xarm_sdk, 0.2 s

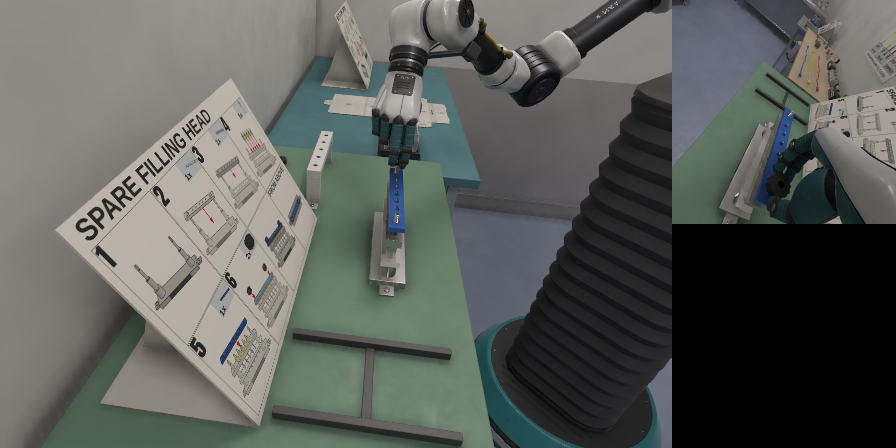R 562 -330 151, 1 0 -100, 78 63 1, 22, tips 15 26 125, 24 65 125, 6 62 125, -10 43 56, -22 42 51. Base. Camera 1064 105 470, -52 -62 -59, -79 61 6
arm.set_servo_cartesian([561.6, -330.1, 150.8, 179.7, 0.6, 129.2])
arm.set_gripper_position(197)
arm.move_thumb(14.7, 26.4, 124.5)
arm.move_index(23.8, 64.9, 124.7)
arm.move_middle(6.2, 62.4, 124.8)
arm.move_ring(-10.3, 42.9, 56.1)
arm.move_little(-22.0, 41.5, 50.6)
base.move(0.0, 0.0, 0.0)

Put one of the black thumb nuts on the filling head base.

arm.set_servo_cartesian([561.4, -330.4, 143.0, 179.7, 0.5, 124.2])
arm.set_gripper_position(63)
arm.move_thumb(15.4, 40.7, 121.2)
arm.move_index(22.8, 59.0, 123.9)
arm.move_middle(5.9, 53.8, 121.2)
arm.move_ring(-10.7, 42.3, 55.9)
arm.move_little(-21.6, 41.5, 50.5)
base.move(0.2, 0.0, 0.0)
